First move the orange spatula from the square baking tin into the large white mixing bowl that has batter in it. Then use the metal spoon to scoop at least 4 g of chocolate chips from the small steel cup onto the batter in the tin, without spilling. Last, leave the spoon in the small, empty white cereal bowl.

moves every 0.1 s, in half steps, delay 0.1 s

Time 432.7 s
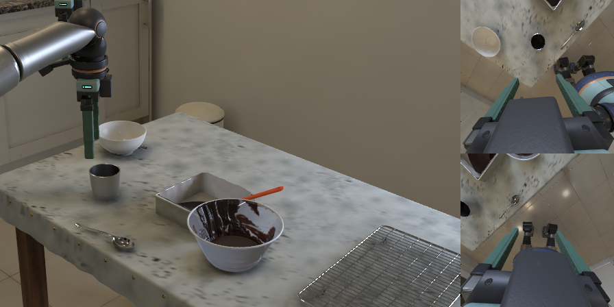C525 R437636549501600500508500400080e399591491 L406621642501600500508500400080e340588632

hold
L501500503
L499504509499498497500
L499512523501494496500
L499520538500492493500
L498528549499490490500
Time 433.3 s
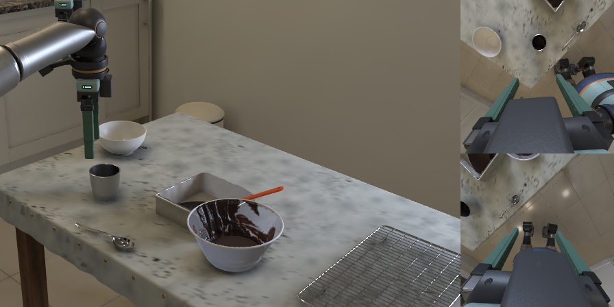C525 R437636549501600500508500400080e399591491 L406623645503600500511500401080e338591635

L500540560499488487500e479540539
L504550570500486486500e477552545
L506562574498484484500e478560548
L511574573500484483500e479570549
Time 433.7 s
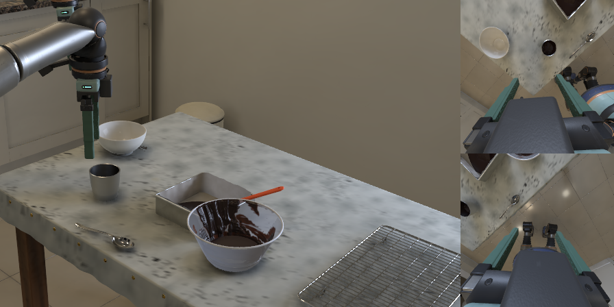C525 R438637549501600500508500400080e399591491 L406632659513599500520498402080e333601644

L522584568500488483500e486578549
L535594560500490483500e495586547
L548598547501492481500e504592544
L564602531502498479500e516598540
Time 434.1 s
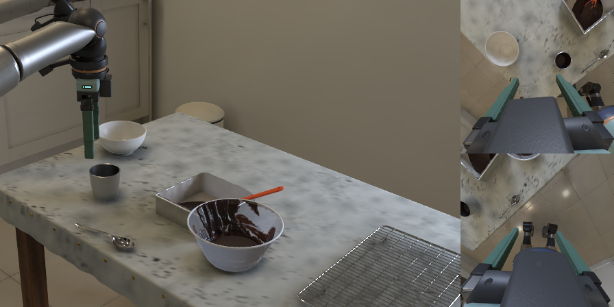C525 R437636549501600500508500400080e399591491 L412651673526597501529493405080e332620654

L581596512502502479500e525598531
L596588490505506479500e539594524
L607576471506508477500e548588515
L616560450506512473500e555582508
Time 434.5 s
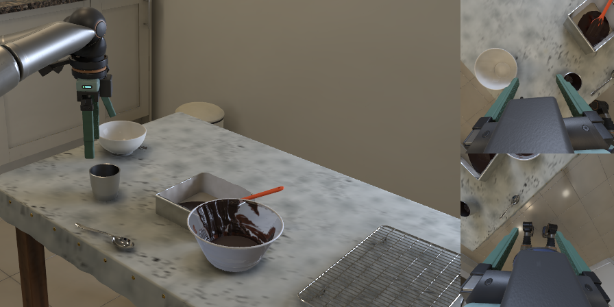C525 R437636549501600500508500400080e399591491 L430672674541591502525491404080e341641660

Re500500500 L620542433506516473500e562572501
L622522419507518471500e569560494
L623504404508522470500e571554488
L606494400509520472500e566542484
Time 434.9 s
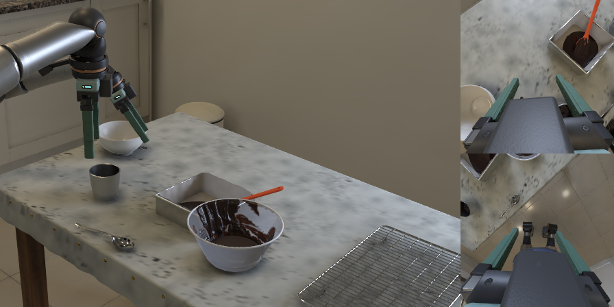C525 R437636549501600500508500400080e399591491 L456680659558581500511492401080e356655659

L593482401509518472500e560530483
L580474407506518473500e553522483
L565472414506518477500e548516482
L548474429505514482500e540512484
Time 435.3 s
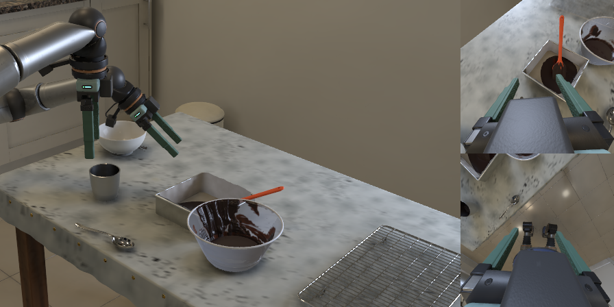C525 R438637549501600500508500400080e399591491 L476676638573568495496497400080e368660655

L534478443503510485500e528508487
L520486463501506491500
L508494484501504496500
L503498495
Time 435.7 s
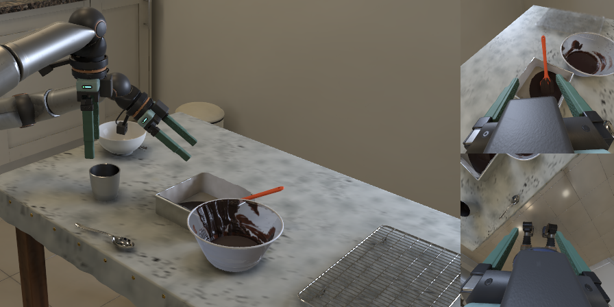C525 R437636549501600500508500400080e399591491 L483672627578562491489500401080e373662653

hold
hold
L512504496499500497496
L527508492499500494486
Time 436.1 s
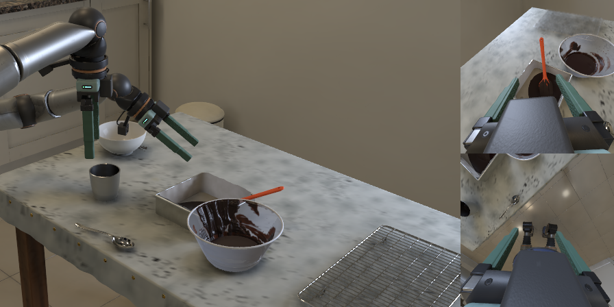C525 R437636549501600500508500400080e399591491 L483671627579561491488500401080e374662652

L552514484498500492500
L573518477499500487485
L584520472498498484500
L587522472497498483487
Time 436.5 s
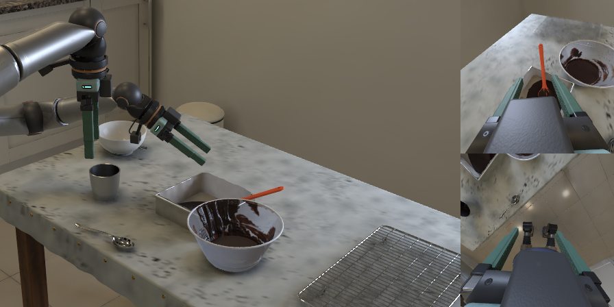C525 R438636549501600500508500400080e399591491 L496675623583555490488500401055e383667646

L587524472497500483500
L586532473498500484496
L574550480501500488500
L558564489500500493496
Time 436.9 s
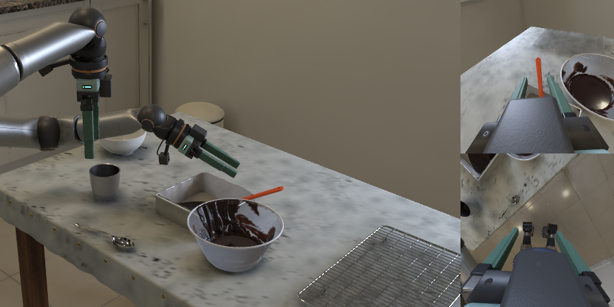C525 R438636549501600500508500400080e399591491 L514681617588546489488499401042e394672634

L546560492499498497500
L538548494
L527530496
L514514500
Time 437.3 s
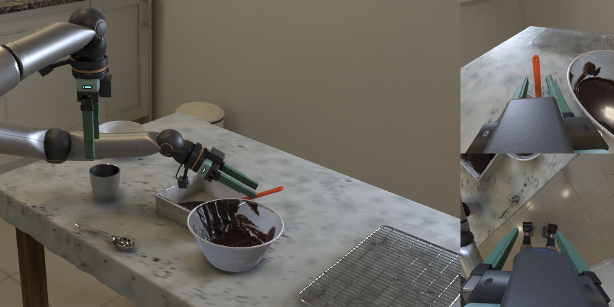C525 R438636549501600500508500400080e399591491 L524693616589544490489500401038e400674626

L506504502
L502502501
hold
hold
